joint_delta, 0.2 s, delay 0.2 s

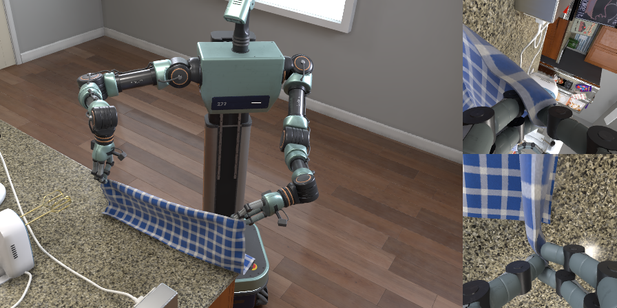R joints 8 82 107 79 -101 46, 417 -519 1067, 1 -10 -99, 86 -50 6, 0, tips 0 -4 144, 12 9 145, -12 4 148. L joints 55 -13 46 63 -72 124, 703 -114 1100, 21 -94 -26, 35 -17 92, 0, tips 0 4 145, 12 -5 148, -12 -4 147. Torso joints 739. Camera 1742 -362 2061, -81 17 -56, 17 98 6

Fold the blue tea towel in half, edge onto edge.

R563516437526533430501t500509496i500496499m500489495 L550478470496572586500t500487493i500513494m500511495
